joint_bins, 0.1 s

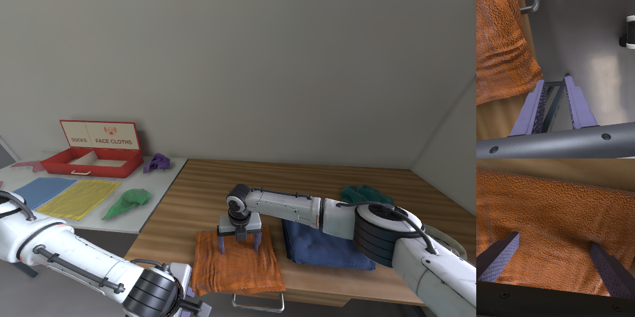R joints 74 2 -97 67 78 -77 56, 476 32 799, 0 0 -100, 19 -98 0, 110. L joints 80 43 -122 134 43 -72 14, 308 166 797, 22 0 -98, -98 1 -22, 30. Torso joints 394. Base. Head 5 32. Camera 158 8 1385, 85 8 -53, 9 -100 0

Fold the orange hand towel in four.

128 127 128 126 128 128 127 221 129 131 128 129 131 129 126 59 128 128 128 128 128 128
